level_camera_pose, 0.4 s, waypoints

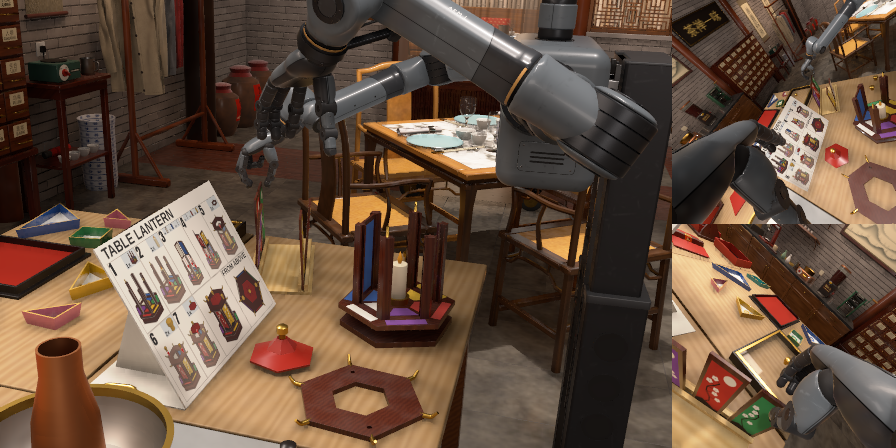R -176 523 1777, 0 100 0, -100 0 0, 28, tips 17 25 123, 26 69 124, 6 69 124, -13 40 66. L -36 238 1030, 0 100 -1, 59 -1 -81, 96, tips 17 13 122, 29 -105 124, 6 -107 124, -18 -107 121. Base. Camera 712, 1 33 94, 100 -3 0
R456631694500600500400500500028t500500500i500500500m500500500r500500500 L491560507500600499559499419096t500500500i500500500m500500500r500500500 B500500500

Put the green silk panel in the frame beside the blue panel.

R456634694501600500400501500027r500500499 L491560508501600500559499419096i500499500m500501501 B500500501
